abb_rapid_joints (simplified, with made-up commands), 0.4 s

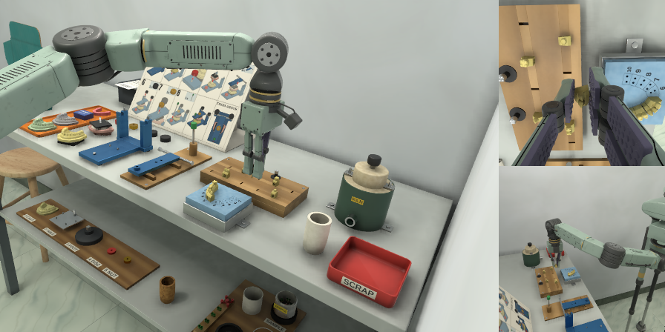R joints 3 108 88 77 72 96 27, 651 -405 99, 0 0 -100, -95 32 0, 15. Torso joints 614. Base. Camera -88 -561 461, 88 20 -43, 27 -96 10
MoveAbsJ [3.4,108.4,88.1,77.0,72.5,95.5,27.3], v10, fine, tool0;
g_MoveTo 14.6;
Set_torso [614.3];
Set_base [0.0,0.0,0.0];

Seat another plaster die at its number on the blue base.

MoveAbsJ [-5.8,111.9,85.0,96.5,67.6,92.1,-5.8], v300, fine, tool0;
g_MoveTo 8.1;
Set_base [-0.1,0.3,0.0];
